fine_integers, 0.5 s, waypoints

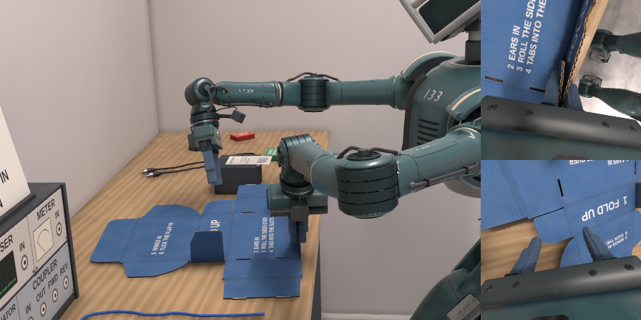R 568 -179 92, -13 37 -92, 7 93 37, 70. L 385 62 42, 1 -34 -94, -100 -4 1, 9. Base. Camera 426 1420 595, 5 -96 -28, -100 -4 -5
56763,-17882,9235,-706,-29407,-5690,6966,38485,6234,4163,20743,-19856,3593,871,0,0,0

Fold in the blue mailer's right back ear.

57357,-15155,5567,941,-29315,-6584,6966,38467,6424,4573,20446,-19560,4055,0,-3,-2,0
